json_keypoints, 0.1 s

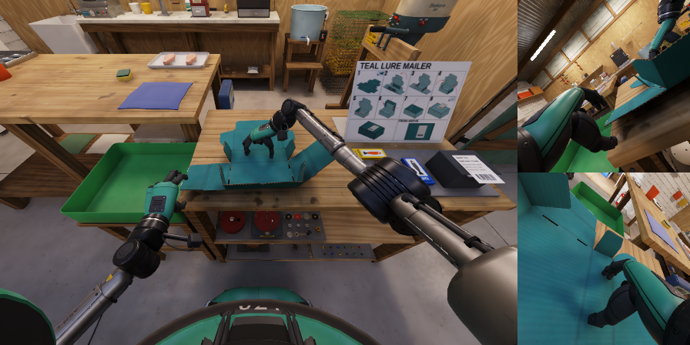R 607 -3 17, -1 1 -100, 24 97 0, 80, tips 15 -1 124, 24 96 125, 7 93 125, -10 40 66, -21 39 59. L 407 230 55, 66 4 -75, -75 -4 -66, 62, tips 15 -8 125, 24 -85 126, 6 -86 126, -10 -40 66, -21 -39 60. Base. Head 0 46. Camera 116 0 495, 64 0 -77, 0 -100 0
{"right": {"points": [607.6, -3.9, 137.0, 594.6, -51.8, 16.8, 618.4, 45.4, 17.2], "thumb": [14.8, -0.6, 124.5], "index": [23.5, 95.5, 125.4], "middle": [6.7, 93.4, 124.7], "ring": [-10.0, 40.2, 65.7], "little": [-21.5, 39.0, 59.4]}, "left": {"points": [327.6, 224.6, 144.9, 376.2, 228.4, 27.8, 437.7, 231.7, 82.4], "thumb": [14.6, -8.3, 124.5], "index": [23.7, -85.5, 125.9], "middle": [6.4, -85.7, 125.6], "ring": [-9.8, -40.3, 66.4], "little": [-21.3, -38.9, 59.8]}, "base": [0.0, 0.0, 0.000], "head": [-0.002, 0.798]}

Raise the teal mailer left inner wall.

{"right": {"points": [606.6, -3.9, 126.7, 592.8, -54.4, 7.0, 618.3, 45.8, 6.4], "thumb": [14.8, -2.6, 123.9], "index": [23.5, 96.3, 125.1], "middle": [6.5, 95.7, 125.3], "ring": [-10.0, 40.2, 66.0], "little": [-21.2, 39.0, 59.7]}, "left": {"points": [355.7, 226.6, 136.7, 404.1, 230.4, 19.5, 465.8, 233.8, 74.1], "thumb": [14.6, -8.2, 124.5], "index": [23.7, -85.6, 125.9], "middle": [6.4, -85.9, 125.6], "ring": [-9.9, -40.3, 66.4], "little": [-21.1, -38.9, 59.9]}, "base": [0.1, -0.1, 0.000]}
